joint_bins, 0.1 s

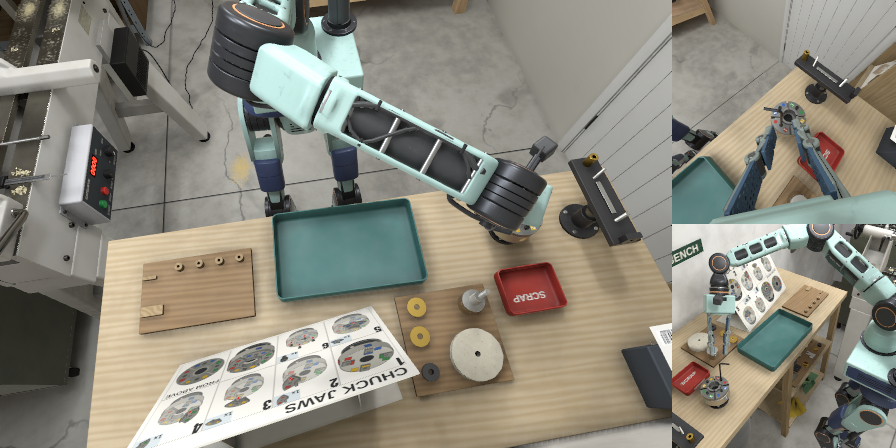R joints 13 62 69 79 -21 64 -104, 484 373 204, -29 51 -81, 57 77 28, 30. Torso joints 414. Base. Camera 740 9 809, -41 5 -91, 16 99 -2

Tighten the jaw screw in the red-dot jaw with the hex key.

121 120 128 129 115 131 115 55 128 128 128 128
